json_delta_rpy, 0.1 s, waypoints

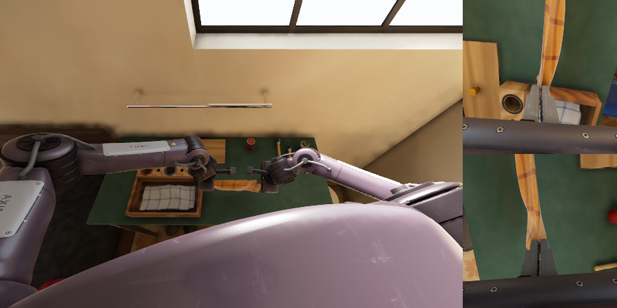R 356 -211 157, 26 13 -96, 93 -30 22, 2. L 418 -19 158, 21 -7 -98, -93 30 -22, 2. Base. Camera 119 -23 852, 49 -14 -86, -27 -96 0

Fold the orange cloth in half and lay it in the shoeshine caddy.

{"right": {"position": {"x": 50.7, "y": 127.8, "z": 30.1}, "rotation": {"roll": 1.2, "pitch": -3.2, "yaw": 1.5}, "grip": 0.00}, "left": {"position": {"x": 48.5, "y": 129.8, "z": 28.5}, "rotation": {"roll": -0.4, "pitch": -1.5, "yaw": 0.5}, "grip": 0.00}, "base": {"forward": 0.0, "left": -0.4, "turn_left": 0.0}}
